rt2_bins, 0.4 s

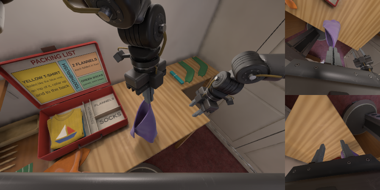R 425 -263 181, 2 26 -97, -100 -1 -2, 50. L 344 -20 389, -10 -10 -99, 70 -71 0, 2. Base. Head 0 52. Camera 126 0 686, 62 0 -79, 0 -100 0

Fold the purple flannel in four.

0 128 128 128 128 128 128 139 130 126 128 128 127 68 246 128 128 128 128 128
